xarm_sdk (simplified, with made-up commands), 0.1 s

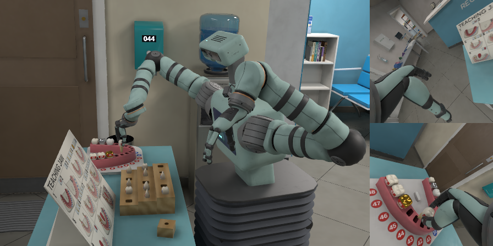R 453 -316 107, 0 0 -100, 34 -94 0, 10, tips 13 24 104, 13 54 105, 5 38 53. L 318 448 360, 0 -1 -100, -86 -50 0, 81, tips 13 10 103, 18 -89 104, 3 -90 105. Base. Camera 668 1290 736, -28 -91 -32, -96 28 3
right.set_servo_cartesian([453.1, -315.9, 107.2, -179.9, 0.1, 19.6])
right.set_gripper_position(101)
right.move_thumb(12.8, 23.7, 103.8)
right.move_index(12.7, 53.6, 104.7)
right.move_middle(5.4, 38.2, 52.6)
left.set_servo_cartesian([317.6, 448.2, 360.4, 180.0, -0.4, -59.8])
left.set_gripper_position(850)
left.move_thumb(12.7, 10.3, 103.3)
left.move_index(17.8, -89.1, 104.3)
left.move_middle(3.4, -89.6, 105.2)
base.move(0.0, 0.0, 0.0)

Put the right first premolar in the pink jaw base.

right.set_servo_cartesian([452.2, -316.2, 98.9, -179.9, 0.1, 19.6])
right.set_gripper_position(0)
right.move_thumb(13.6, 35.4, 100.6)
right.move_index(15.0, 41.9, 100.9)
left.set_servo_cartesian([317.9, 448.4, 360.2, 179.9, -0.4, -59.8])
base.move(0.2, 0.0, 0.0)
